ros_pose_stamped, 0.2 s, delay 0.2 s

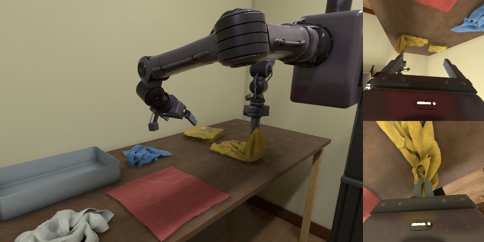R 341 -64 957, 0 0 -100, -45 -90 0, 7. L 417 352 1059, 21 -79 -57, 97 26 0, 110. Base. Camera -202 935 1271, 70 -67 -25, -69 -73 2
right_pose: {position: {x: 0.3412, y: -0.0642, z: 0.9565}, orientation: {x: 0.973, y: -0.229, z: 0.000, w: 0.000}}
right_gripper: {position: 0.0065}
left_pose: {position: {x: 0.4172, y: 0.3523, z: 1.0595}, orientation: {x: 0.540, y: 0.704, z: -0.281, w: 0.366}}
left_gripper: {position: 0.1100}
base: {forward: 0.0000, left: 0.0000, turn_left: 0.000}

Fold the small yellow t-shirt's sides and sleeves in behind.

right_pose: {position: {x: 0.2919, y: -0.0577, z: 0.9009}, orientation: {x: 0.969, y: -0.246, z: 0.000, w: 0.001}}
right_gripper: {position: 0.0045}
left_pose: {position: {x: 0.4171, y: 0.3520, z: 1.0597}, orientation: {x: 0.540, y: 0.704, z: -0.281, w: 0.366}}
base: {forward: -0.0001, left: 0.0000, turn_left: 0.000}
